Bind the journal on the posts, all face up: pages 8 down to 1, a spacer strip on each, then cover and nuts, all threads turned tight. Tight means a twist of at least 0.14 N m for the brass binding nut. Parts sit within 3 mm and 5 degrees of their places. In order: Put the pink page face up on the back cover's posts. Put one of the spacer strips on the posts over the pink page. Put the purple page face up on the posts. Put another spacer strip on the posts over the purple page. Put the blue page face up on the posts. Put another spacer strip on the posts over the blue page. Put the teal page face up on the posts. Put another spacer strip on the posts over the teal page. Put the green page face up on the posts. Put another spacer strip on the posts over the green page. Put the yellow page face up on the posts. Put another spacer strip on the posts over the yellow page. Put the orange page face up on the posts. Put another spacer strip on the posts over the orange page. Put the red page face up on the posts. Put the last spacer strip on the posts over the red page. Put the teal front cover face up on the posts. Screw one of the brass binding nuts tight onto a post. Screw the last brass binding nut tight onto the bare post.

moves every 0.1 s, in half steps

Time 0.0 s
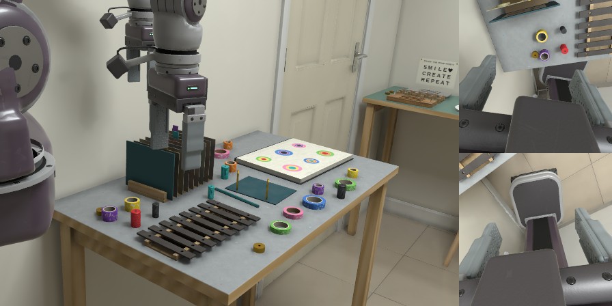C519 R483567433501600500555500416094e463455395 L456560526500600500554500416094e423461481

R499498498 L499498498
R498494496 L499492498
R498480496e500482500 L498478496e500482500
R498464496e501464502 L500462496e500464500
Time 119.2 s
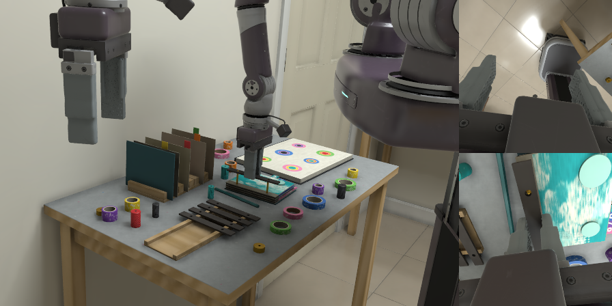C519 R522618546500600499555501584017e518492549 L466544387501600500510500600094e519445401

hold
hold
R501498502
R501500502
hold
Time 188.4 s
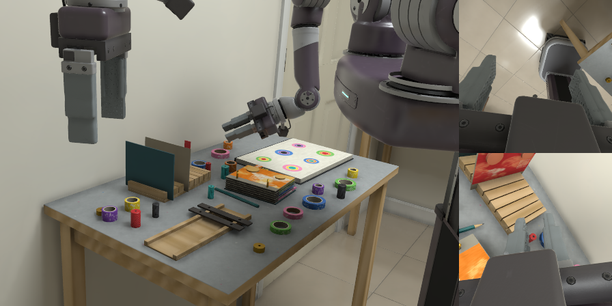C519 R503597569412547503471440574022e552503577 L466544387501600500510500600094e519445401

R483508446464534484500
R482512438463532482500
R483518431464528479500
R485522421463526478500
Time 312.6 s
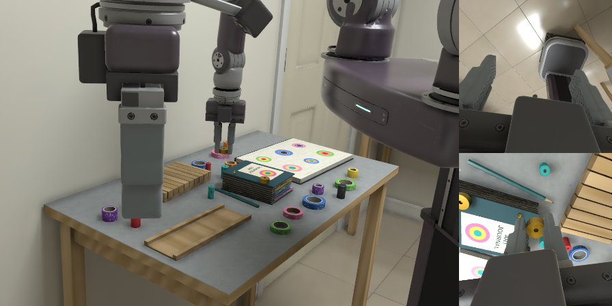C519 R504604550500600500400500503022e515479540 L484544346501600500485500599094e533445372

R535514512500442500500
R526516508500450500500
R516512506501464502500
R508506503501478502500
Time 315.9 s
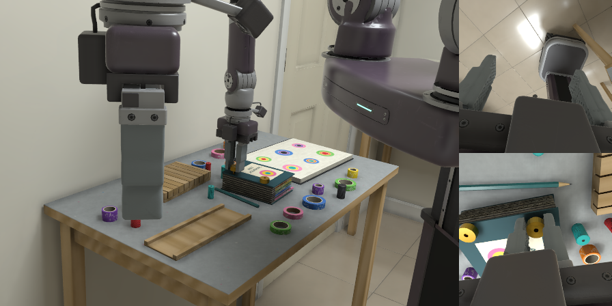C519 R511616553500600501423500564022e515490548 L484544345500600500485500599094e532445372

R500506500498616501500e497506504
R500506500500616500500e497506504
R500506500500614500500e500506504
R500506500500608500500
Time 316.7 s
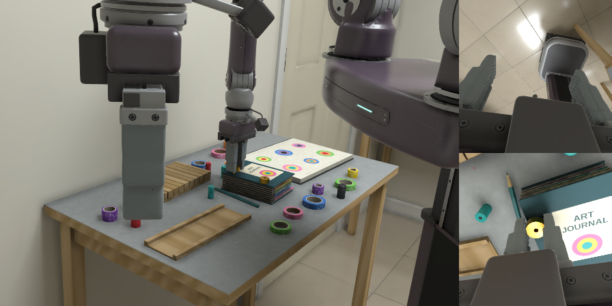C519 R511616552500600500573500568022e517490546 L484544345500600500485500599094e533445372

R498506501500618500500
R496506502500616500500
R497506504500616500500
R499506503500616500500
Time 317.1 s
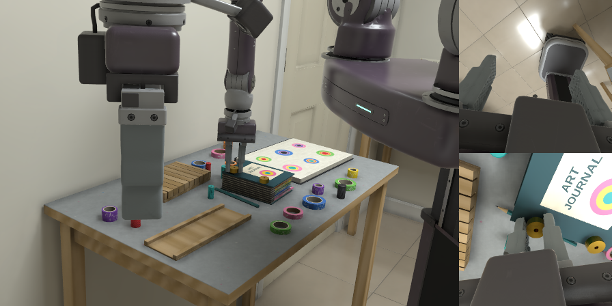C519 R511617553500600500599500487022e516491546 L484544346501600500485500599094e533446372

R501500502500616500500
R503498501500614500500
R504498498500612500500
R502498499502614499500
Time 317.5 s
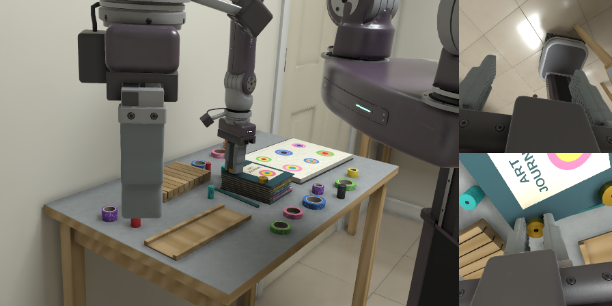C519 R511617553499600500554500416022e517491546 L484544346501600500485500599094e533445372

R502498499501612497500
R502498499499612498500
R502498499500614500500
R504498498502610499500
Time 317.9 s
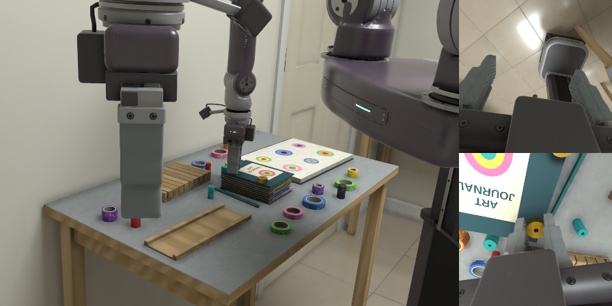C519 R511617553499600500471500404022e517491546 L484544346501600500485500599094e533445372

R504498498499574498500
R504498498499530498500
hold
hold
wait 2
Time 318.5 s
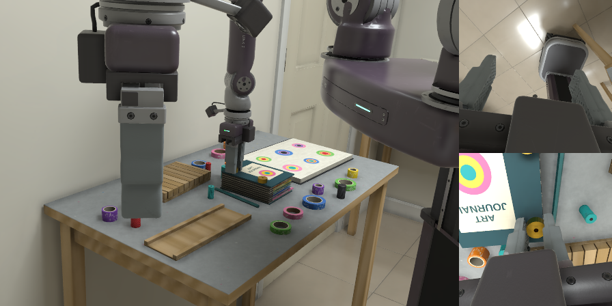C519 R511617553500600500450500414022e517491546 L484544346501600500485500599094e533445372

R505498496
hold
hold
R504498498500500500512
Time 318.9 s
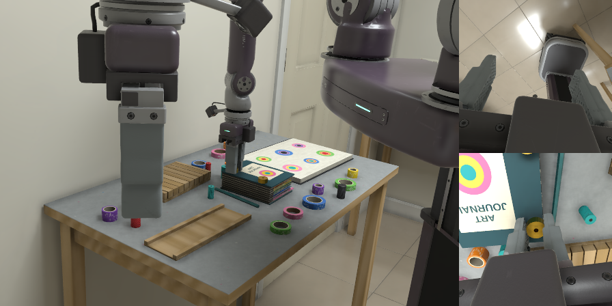C519 R511617553500600500450500414022e517491546 L484544346501600500485500599094e533445372

hold
hold
hold
R502498499500498500500
R502496499501462502500
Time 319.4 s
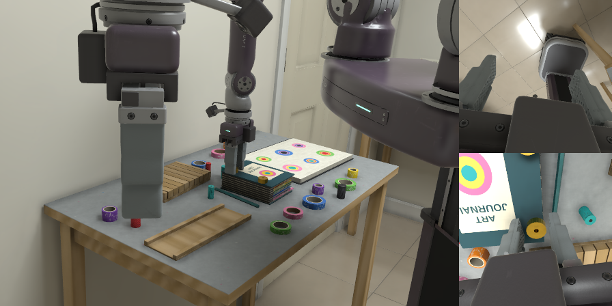C519 R511617553500600500450500413034e517491546 L484544346501600500485500599094e533445372

R502494499501418502500
R502494499500394500500
R503494496500388500500
R502496499498388501500
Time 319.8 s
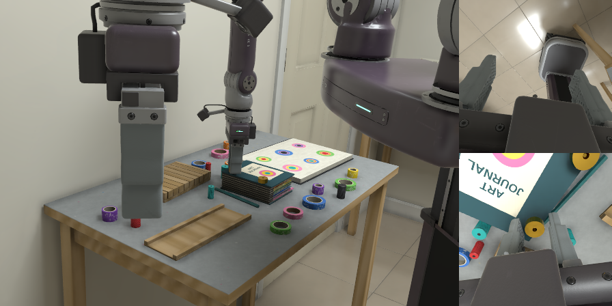C519 R511616553500600500520500402034e517490546 L484544346501600500485500599094e533445372

R502496499498388501500
R504498498501390502500
R502498499501390502500
R502498499500390500500
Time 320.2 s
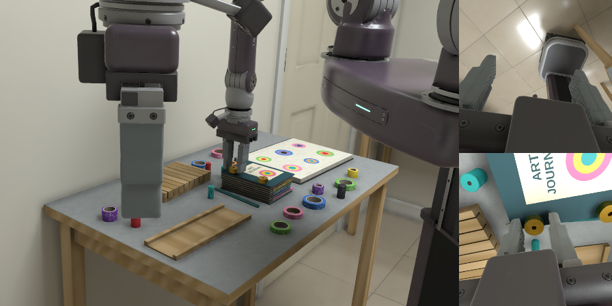C519 R511616553500600500581500442034e517490546 L484544346501600500485500599094e533445372

R501498497500388500500
R503500496498390501500
R504500498498390501500
R504498498500388500500
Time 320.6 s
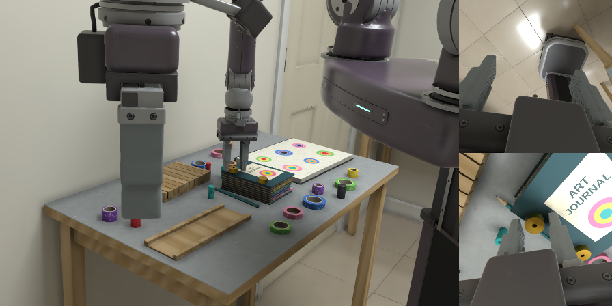C519 R511616553500600499594500533034e517490546 L484544346501600500485500599094e533445372

R502498499501388502500
R502498499501390502500
R504498498500390500500
R504498498500390500500
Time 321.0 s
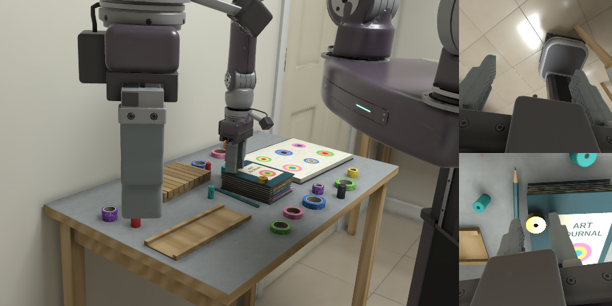C519 R511616553500600500537500593034e517490546 L484544346501600500485500599094e533445372

R502500499500392500500
R502498499498392501500
R504498498498390501500
R502498499501388502500
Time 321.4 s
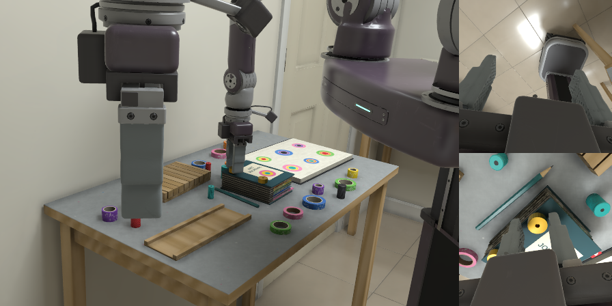C519 R511616553500600500456500590034e516490547 L484544346501600500485500599094e533445372

R502498499501390502500
R503498501500390500500
R503498501500390500500
R500498500501390502500
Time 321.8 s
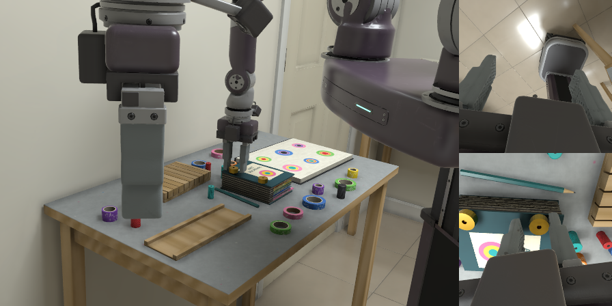C519 R511616553500600500404500527034e517490546 L484544346501600500485500599094e533445372

R500498500499390503500
R502498499500424500500
R502498499500468500480
R502498499
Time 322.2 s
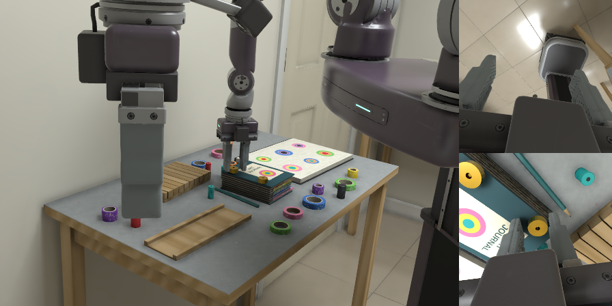C519 R511616553500600500404500470029e517490546 L484544346501600500485500599094e533445372

hold
hold
R502498499500504500500
R502500499500536500500
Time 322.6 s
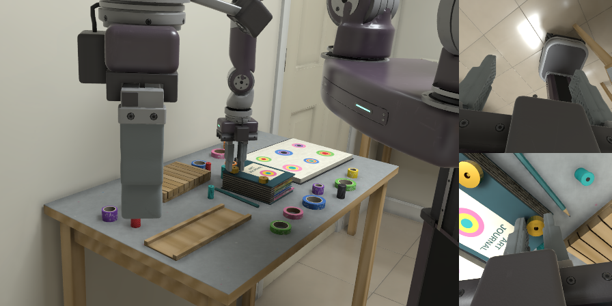C519 R511616553500600500404500471022e517490546 L484544346501600500485500599094e533445372

R502500499500580500500
R504500498500604500500
R504502498499612498500
R504502498499612498500
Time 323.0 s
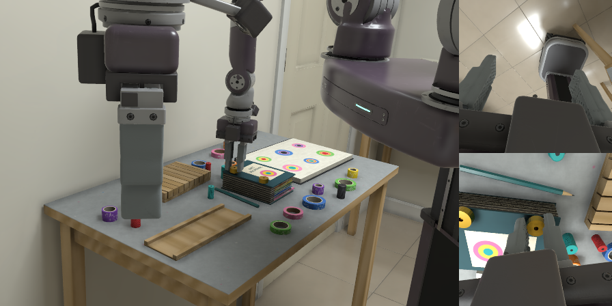C519 R511616553499600500405499531022e517490546 L484544346501600500485500599094e533445372

R504502498499612498500
R505502497499612498500
R505502497499612498500
R504502498499612498500
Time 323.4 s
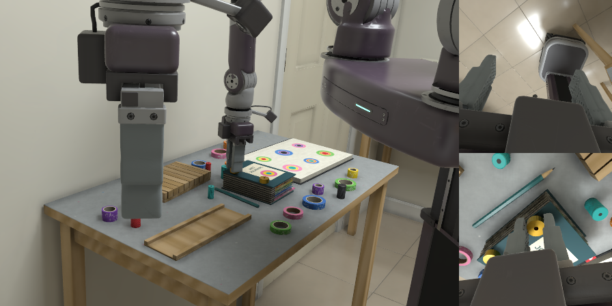C519 R511616553499600500470500595022e516490547 L484544346501600500485500599094e533445372

R504502498499612498500
R505502496499612498500e493502508 Le502500499
R505502496500612500500e493502508
R503502496500612500500e494502507 Le500500500
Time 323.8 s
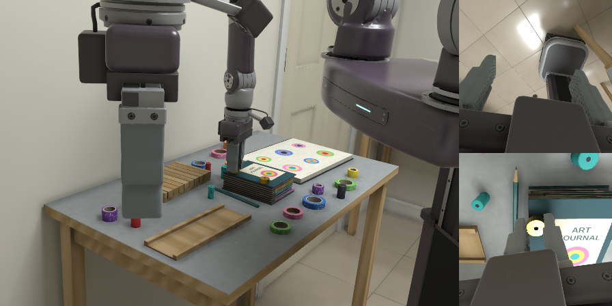C519 R511616553500600500552500585022e515490548 L484544346500600500485500599094e533445372

R503502496498612501500e496504506
R501502497498612501500e497504508 Le501500502
R501502497500612500500e495504509 Le500502500
R501502497500610500500
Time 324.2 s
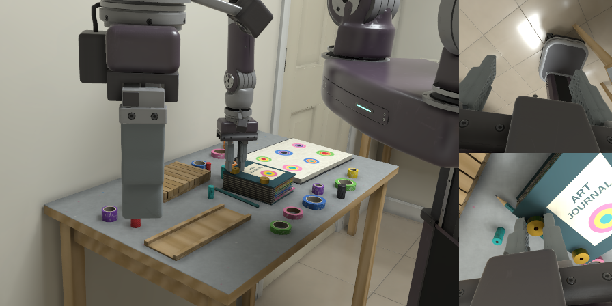C519 R511616553500600500599500517022e514490549 L484544346501600500485500599094e533446372

R501502497500612500500e498504505 Le502500499
R499502498501612502500
R500502500501614502500e498504505 Le502500499
R500502500500612500500
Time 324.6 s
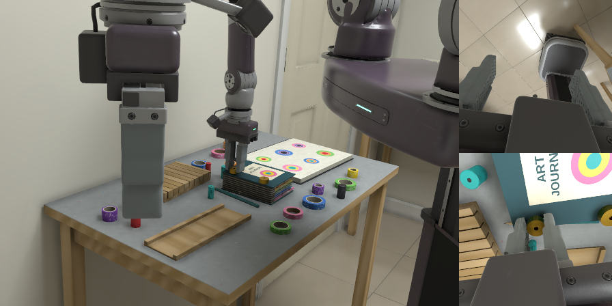C519 R511616553500600500578500437022e514490549 L484544346501600500485500599094e533446372

R500502500500612500500
R500502500500612500500
R499502503500612500500e496504506 Le502500499
R499502503500612500500
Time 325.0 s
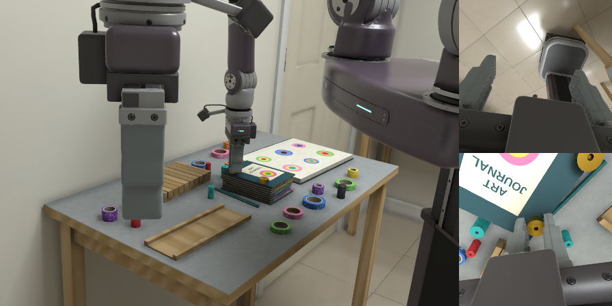C519 R511616552500600499504499400022e514490550 L484544345501600500485500599094e533446372

R499502503502612499500
R501502502503580501500
R501502502501532502500
R502502504500506500500
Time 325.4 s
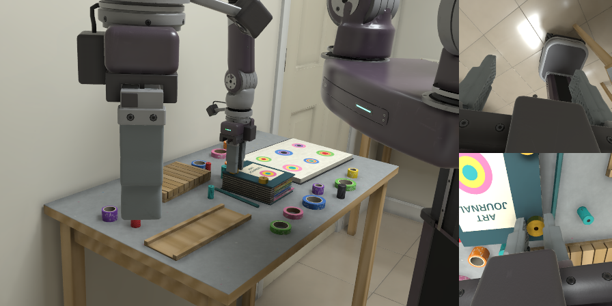C519 R511616552500600500450499414022e514490550 L484544345501600500485500599094e533446372

hold
R501502502
R503498501500500500500
hold
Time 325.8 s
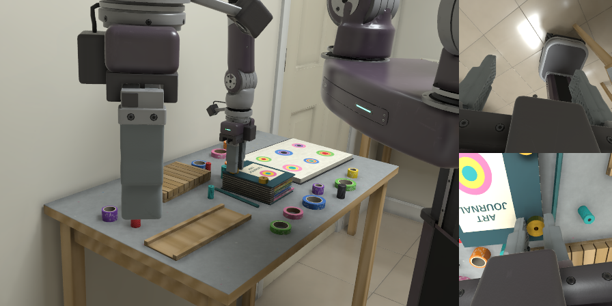C519 R511616552500600500449500414022e514490550 L484544346501600500485500599094e533446372

hold
hold
hold
R500498500500500500511
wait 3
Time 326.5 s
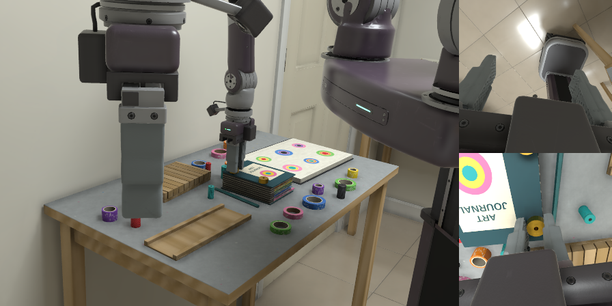C519 R511616553500600500448500414022e514490550 L484544346501600500485500599094e533446372

hold
R502498499
hold
hold
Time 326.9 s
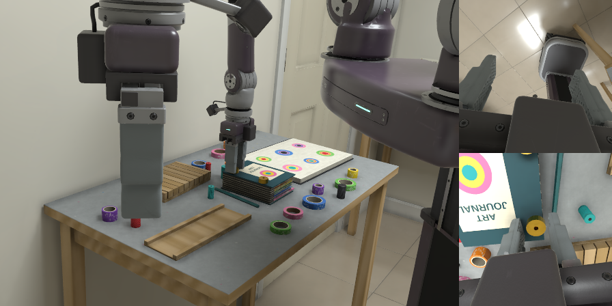C519 R511616553500600500449500414033e514489550 L484544346501600500485500599094e533446372

R502500499501472502500
R502500499501428502500
R500498500500400500500
R500498500500390500500
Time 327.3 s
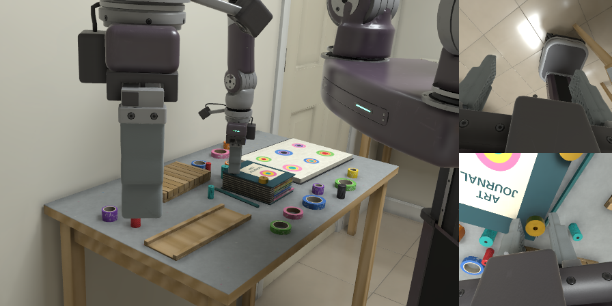C519 R511617553500600500491500400033e514490549 L484544346501600500485500599094e533446372

R502498499501388502500
R504498498498390501500
R502498499498390501500
R502498499501388502500e501498497
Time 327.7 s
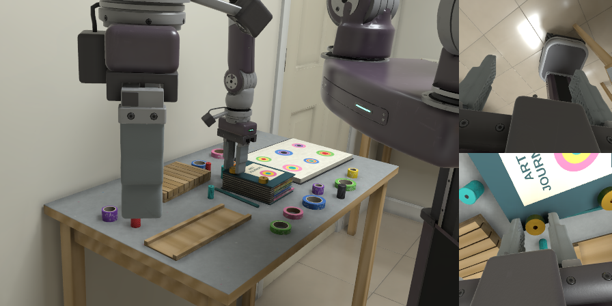C519 R511617553500600499576500435033e515490549 L484544346501600500485500599094e533446372

R502498499501388502500
R502498499500390500500
R502498499500390500500e501498493
R504498498500390500500
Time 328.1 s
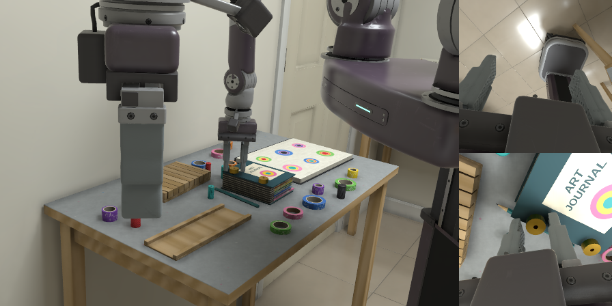C519 R511616553500600499599500514033e516490548 L484544346501600500485500599094e533446372

R504498498500392500500
R502498499501392502500
R502498499501390502500
R502498499500390500500
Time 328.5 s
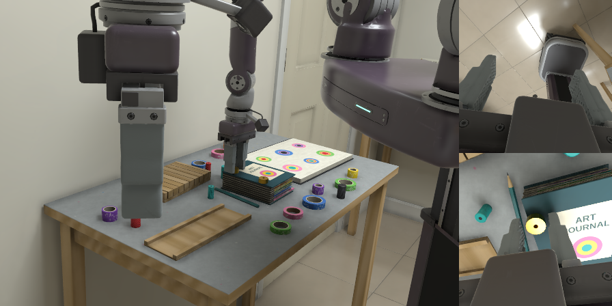C519 R511616553500600500556500583033e517490546 L484544346501600500485500599094e533446372

R502498499500390500500
R502498499500390500500
R502498499500390500500
R502498499500392500500
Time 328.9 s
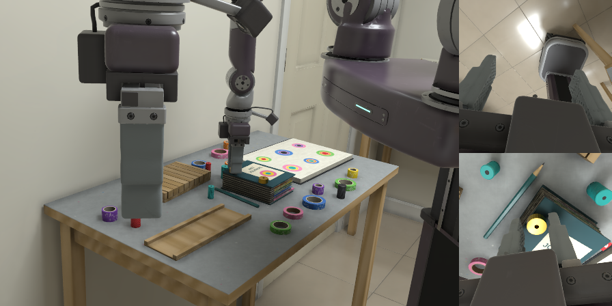C519 R511616552500600500475500597033e517490546 L484544346501600500485500599094e533446372

R502498499498392501500
R503498501499390503500
R503498501501390502500
R502498499501390502500
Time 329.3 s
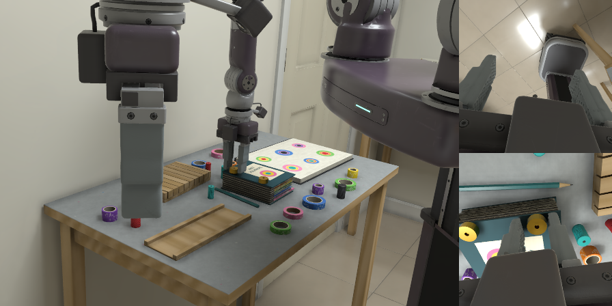C519 R511616553500600500411500546033e517490546 L484544346501600500485500599094e533446372

R502498499500392500500
R502498499500390500500
R500498500500414500500
R502498499501460502500
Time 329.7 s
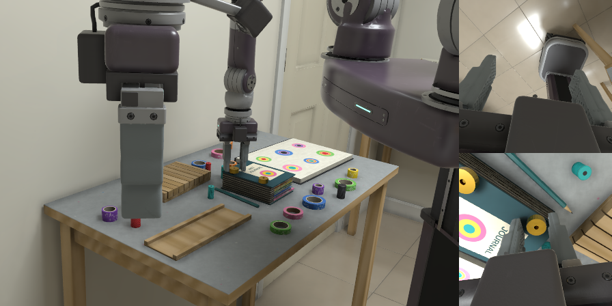C519 R511616553500600500402500479033e517490546 L484544346501600500485500599094e533446372

R502500499501492502480
hold
R502498499
hold
R502498499500526500500
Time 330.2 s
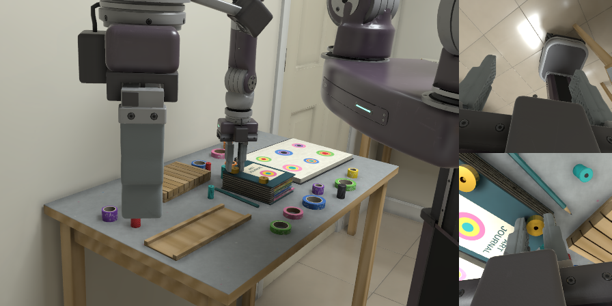C519 R511617553500600500402500478022e517490545 L484544346501600500485500599094e533446372

R502498499500570500500
R502500499500600500500
R504500498499610498500
R504500498499610498500
